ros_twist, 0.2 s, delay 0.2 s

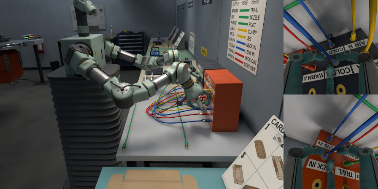R 683 -299 103, 54 7 -84, 2 100 10, 31, tips 0 -25 133, 22 12 132, -18 11 132. L 684 40 104, 56 -7 -83, -10 98 -15, 30, tips 0 24 133, 21 -13 133, -17 -12 132. Camera 464 -1284 553, -8 93 -35, 100 7 -5

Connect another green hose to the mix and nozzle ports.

right_twist: {linear: {x: -0.086, y: -0.015, z: 0.073}, angular: {x: -0.01, y: 0.19, z: -0.18}}
right_gripper: {position: 0.031}
right_thumb: {thumb_x: 0.000, thumb_y: 0.000, thumb_z: 0.000}
right_index: {index_x: 0.000, index_y: 0.000, index_z: 0.000}
right_middle: {middle_x: 0.000, middle_y: 0.000, middle_z: 0.000}
left_twist: {linear: {x: -0.103, y: 0.023, z: 0.121}, angular: {x: 0.09, y: 0.25, z: 0.00}}
left_gripper: {position: 0.031}
left_thumb: {thumb_x: 0.000, thumb_y: 0.000, thumb_z: 0.000}
left_index: {index_x: 0.000, index_y: 0.000, index_z: 0.000}
left_middle: {middle_x: 0.000, middle_y: 0.000, middle_z: 0.000}
